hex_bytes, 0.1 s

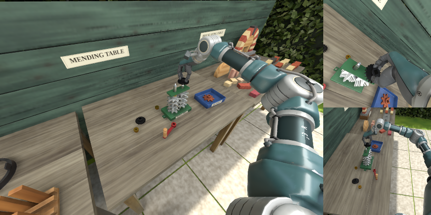R 126 331 607, 0 100 0, -56 0 83, 23, tips 15 26 124, 24 64 126, 6 65 125, -10 43 56, -22 41 51. Base. Head -23 42. Camera 577, 0 68 74, 100 0 0

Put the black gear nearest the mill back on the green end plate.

7FC7FE841800800800EA8800800800800800800800800800800800800800800800800800800800800
